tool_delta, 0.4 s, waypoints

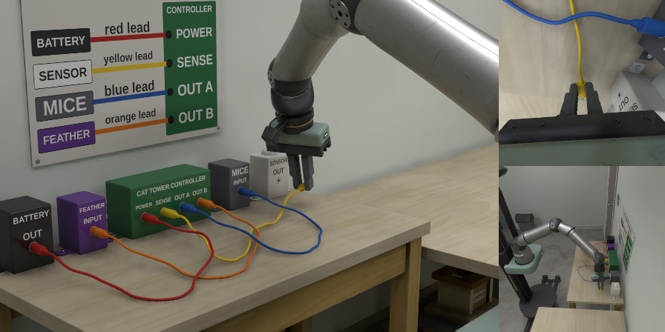R 100 374 1445, 13 95 27, -89 0 46, 12. Base. Camera 419, 0 23 97, 100 0 0

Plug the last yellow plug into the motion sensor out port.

R491507492481500439488 B500500500
